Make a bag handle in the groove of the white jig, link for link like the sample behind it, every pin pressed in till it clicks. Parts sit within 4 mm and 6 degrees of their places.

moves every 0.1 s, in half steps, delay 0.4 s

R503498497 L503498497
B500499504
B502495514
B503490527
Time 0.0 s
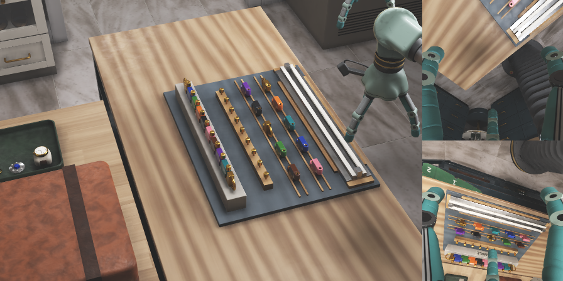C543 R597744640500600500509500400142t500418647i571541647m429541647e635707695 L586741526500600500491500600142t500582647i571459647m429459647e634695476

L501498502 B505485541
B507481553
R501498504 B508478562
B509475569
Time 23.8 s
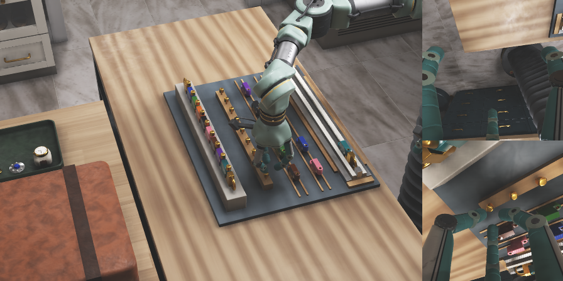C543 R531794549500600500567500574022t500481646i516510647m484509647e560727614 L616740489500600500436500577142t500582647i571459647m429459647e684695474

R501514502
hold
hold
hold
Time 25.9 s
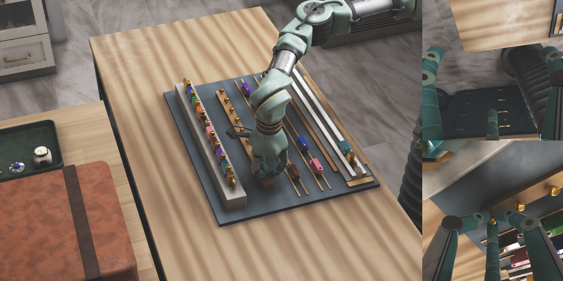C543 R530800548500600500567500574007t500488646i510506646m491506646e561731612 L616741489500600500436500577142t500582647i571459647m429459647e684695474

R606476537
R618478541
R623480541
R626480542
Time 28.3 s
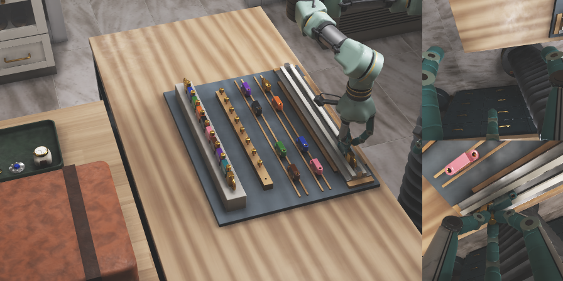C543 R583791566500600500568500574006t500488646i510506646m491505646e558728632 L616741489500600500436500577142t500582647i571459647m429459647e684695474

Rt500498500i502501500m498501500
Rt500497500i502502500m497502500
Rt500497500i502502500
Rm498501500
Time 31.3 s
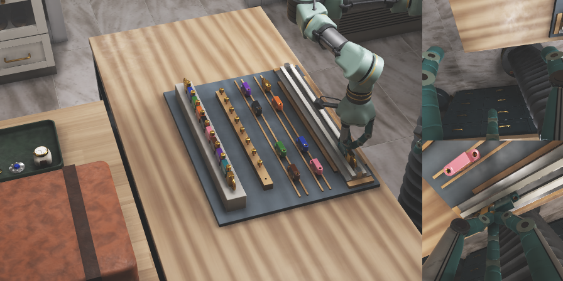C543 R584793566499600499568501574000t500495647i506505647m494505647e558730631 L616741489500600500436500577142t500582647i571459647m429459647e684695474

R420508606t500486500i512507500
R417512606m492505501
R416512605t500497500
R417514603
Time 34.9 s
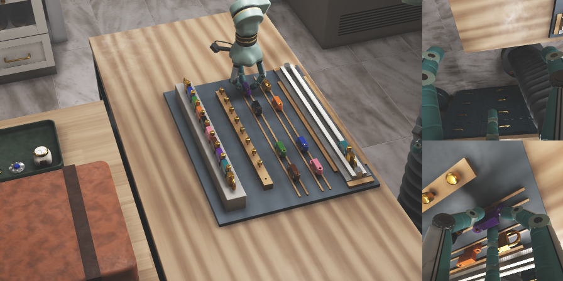C543 R520803641500600500569500573028t500478647i519511647m481511647e573729687 L616741489500600500436500577142t500582647i571459647m429459647e684695474

Rt500506500i496497500m505497500
Rt500506500i495497500m505497500
Rt500506500m505497500
Rt500500499i495497500m501499500
Rt500503498i497498498m504497497
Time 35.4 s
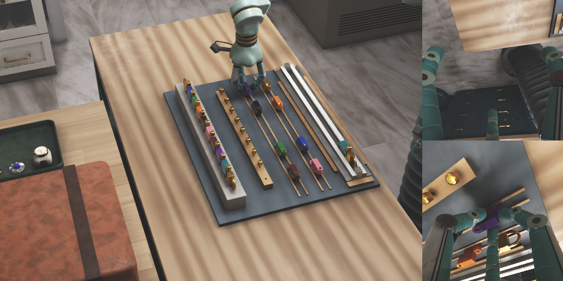C543 R520803641500600500569500573022t500482647i517510647m483510647e573729687 L616741489500600500436500577142t500582647i571459647m429459647e684695474

Rt500507497i493496496m509494495
Rt500512495i489494493m514492492
Rt500510495i490495494m512493493
R504494499
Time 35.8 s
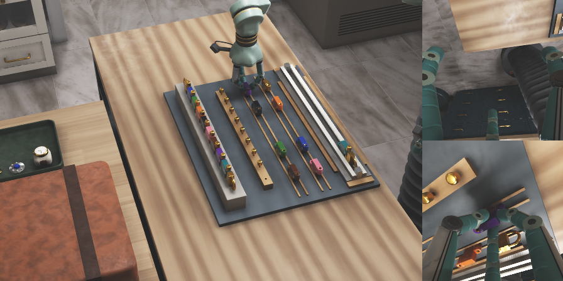C543 R520803641500600500569500573015t500485648i513508647m486508648e573729687 L616740489500600500436500577142t500582647i571459647m429459647e684695474

R504480499t500509496m511492494
R506462498
R514440488
R529430472
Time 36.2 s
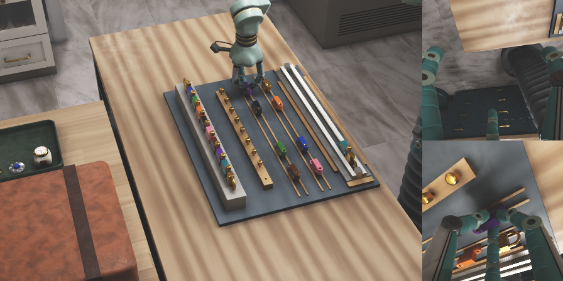C543 R520803641500600500569500573012t500486647i512507646m487508647e573729687 L616741489500600500436500577142t500582647i571459647m429459647e684695474

R556442446
R582464424e494486490 Le494500502
R596484409500498500500
R602494404
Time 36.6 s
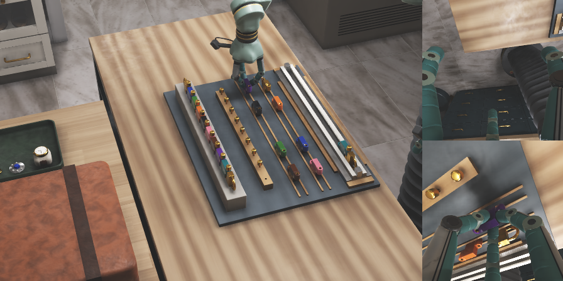C543 R521798641500600500569500573012t500486647i512507646m487508647e573728688 L616741489500600500436500577142t500582647i571459647m429459647e684695474

R603498402
R603500402
R603500402
R603500402i491495496m511491494
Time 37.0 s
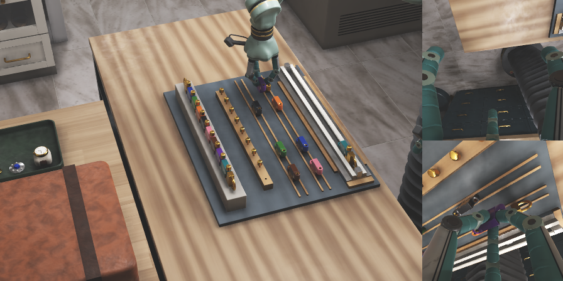C543 R532791630499600500568500573012t500486647i512507646m487508647e573725687 L616741489500600500436500577142t500582647i571459647m429459647e684695474

R603500402
R603500402e460500405
R602500404500498500500e463504400
R597500408e467508391
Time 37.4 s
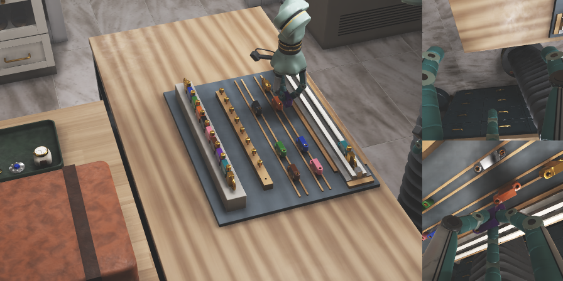C543 R549791613499600500568500573012t500486647i512507646m487508647e569726681 L616741489500600500436500577142t500582647i571459647m429459647e684695474

R582504424e474514406
R561504442e483512425
R536502469
R518500487
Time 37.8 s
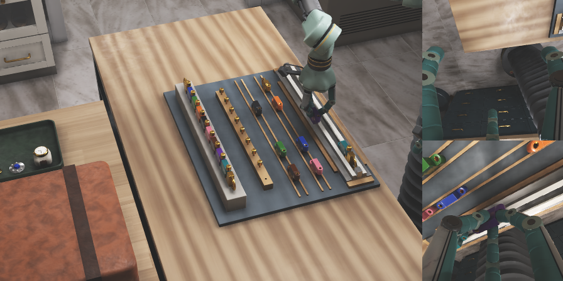C543 R566792596499600500568501574012t500486647i512507646m487508647e562726666 L616741489500600500436500577142t500582647i571459647m429459647e684695474

R507498499499500498500
R503498500
hold
hold
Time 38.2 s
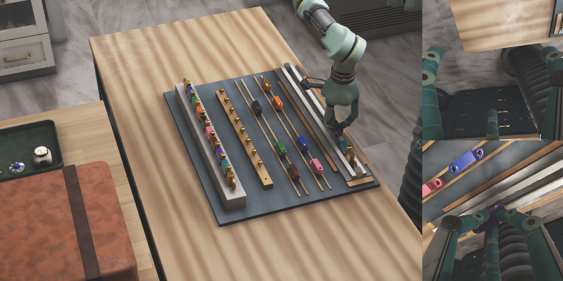C543 R577793585499600500567500574012t500486647i512507646m487508647e559728652 L616741489500600500436500577142t500582647i571459647m429459647e684694474

hold
hold
R501498502
hold
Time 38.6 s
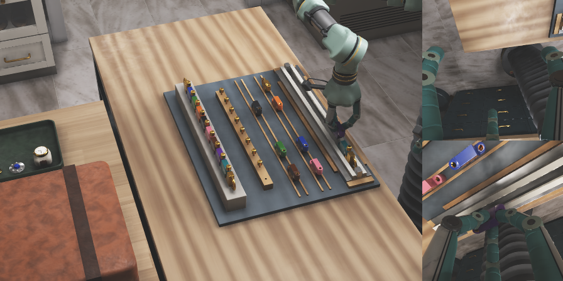C543 R578793584500600500567500574012t500486647i512507646m487508647e559728652 L616740489500600500436500577142t500582647i571459647m429459647e684694474

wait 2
R503512500497500500500
R502526499493500498500
R503534497m511490493
R503530497
R503520497
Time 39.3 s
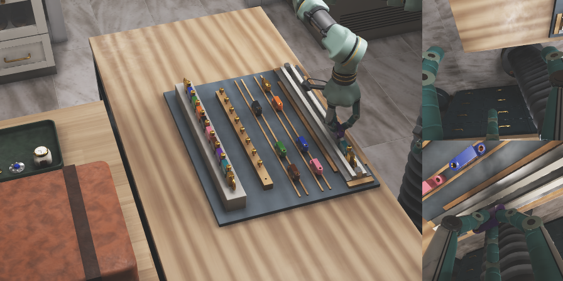C543 R578793584500600500567500574012t500486647i512507646m487508647e559728652 L616741489500600500436500577142t500582647i571459647m429459647e684694474

R503512497t500507497i494496497m509493495
Rt500503499i498499499m503498499
Rt500499500i501500500m499500500
Rt500498500i502501500m498501500
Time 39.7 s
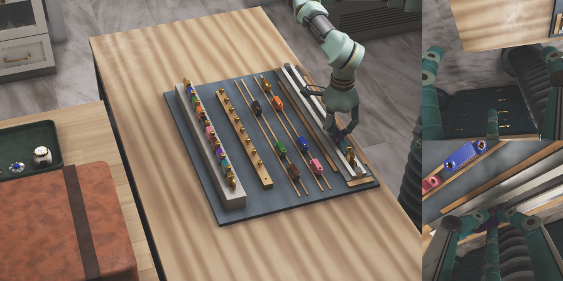C543 R578799584501600497567502574012t500486647i512507646m487507647e559732653 L616741489500600500436500577142t500582647i571459647m429459647e684694474

Rt500497500i503502500m497501500
Rt500496500i503502500m497501500
Rm497501500
Ri504502501
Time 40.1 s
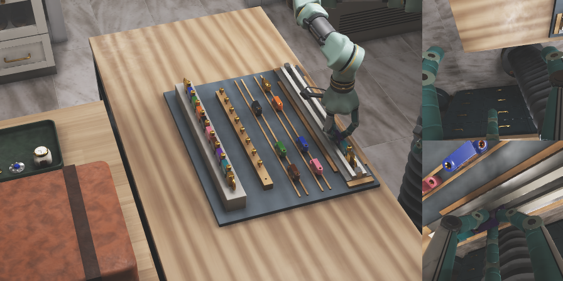C543 R578800584501600496567502574015t500485647i513507646m486508647e559733653 L616740489500600500436500577142t500582647i571459647m429459647e684694474

R503496500t500499500i504502501
R503476500i505503501
R503454500t500501499i503502501m501500499
R496428498i500500501
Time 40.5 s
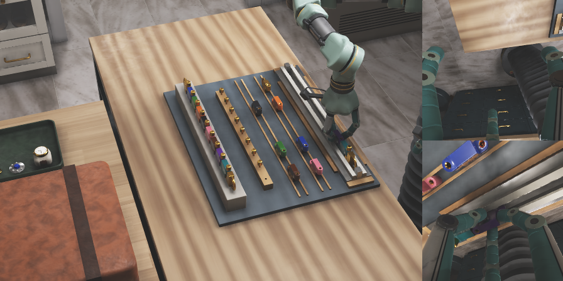C543 R578800583501600497567502574021t500481647i514508646m483510647e559733653 L616741489500600500436500577142t500582647i571459647m429459647e684694474

R486418493i498499500
R458430479503500500500
R427452465
R403478452
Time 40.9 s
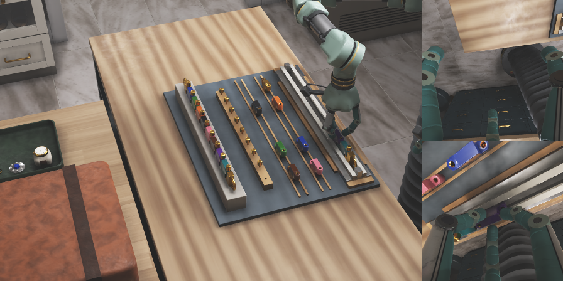C543 R578796583501600497567502574024t500481647i518511647m483510647e559731653 L616741489500600500436500577142t500582647i571459647m429459647e684694474

R395496448501500502500
R392506448
R392508448501500502500
R392508448
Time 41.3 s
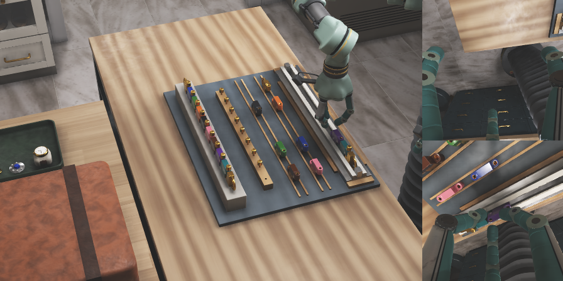C543 R570785580501600498567501574022t500482646i517510647m483510646e559725651 L616740489500600500436500577142t500582647i571459647m429459647e684694474

R395512448503500503500
R400520452
R408530455
R429534467
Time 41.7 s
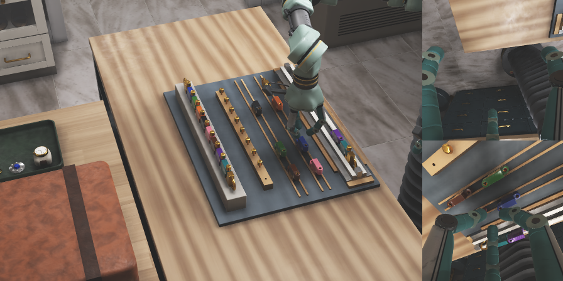C543 R550786570502600499567500574022t500482646i517510647m483510646e558723643 L616741489500600500436500577142t500582647i571459647m429459647e684694474

R451532477
R475520490
hold
hold
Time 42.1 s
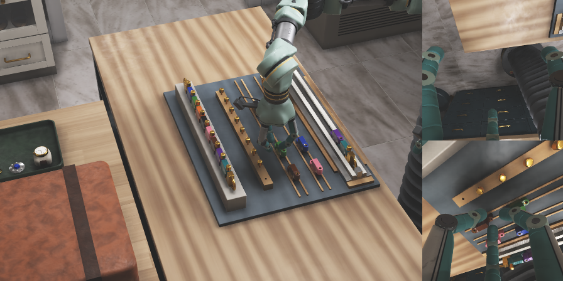C543 R533790562501600500567499574022t500482646i517510647m483510646e558724630 L616741489500600500436500577142t500582647i571459647m429459647e684694474

hold
hold
R503498500
R499504498
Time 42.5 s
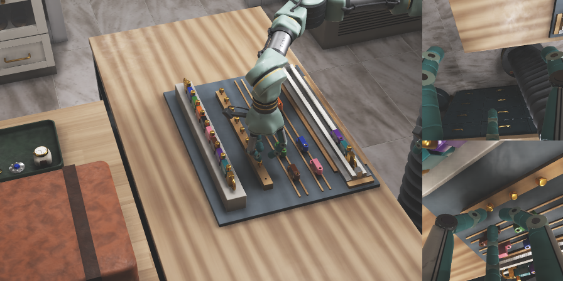C543 R528794560501600500567500574022t500482646i517510647m483510646e558727624 L616741489500600500436500577142t500582647i571459647m429459647e684694474

R493514495
R490524495
R495530497
R499528498
R501520502
